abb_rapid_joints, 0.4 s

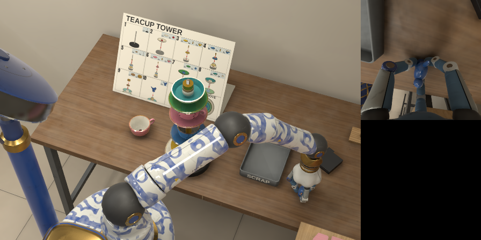R joints 38 68 -14 65 17 50 50, 472 -419 15, -1 0 -100, -25 -97 0, 19, tips 0 -17 146, 15 9 146, -16 9 147. Torso joints 536. Camera -632 -431 1686, 59 23 -78, 34 -94 -2
MoveAbsJ [38.0,67.8,-13.9,64.9,16.7,49.6,49.9], vmax, fine, tool0;
g_MoveTo 19.4;
Set_thumb [0.0,-17.4,145.9];
Set_index [14.9,8.5,146.2];
Set_middle [-16.1,9.3,146.7];
Set_torso [536.1];

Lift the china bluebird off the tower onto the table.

MoveAbsJ [37.9,67.9,-13.8,64.8,16.6,49.5,49.8], vmax, fine, tool0;
g_MoveTo 24.6;
Set_thumb [0.0,-20.6,146.5];
Set_index [17.1,10.6,146.7];
Set_middle [-18.8,10.6,147.0];
